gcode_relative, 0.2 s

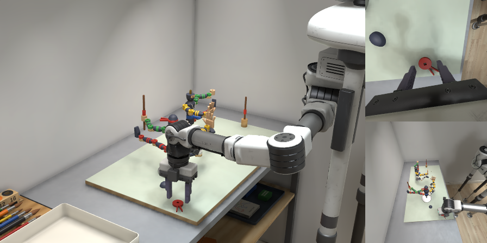R 538 352 52, -1 -1 -100, -97 -25 1, 53. Base. Camera -317 1373 866, 59 -71 -38, -77 -64 1

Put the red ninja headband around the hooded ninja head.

G91 G1 X1.4 Y0.0 Z-7.8 A-0.1 B-0.2 C-0.2 S53.4
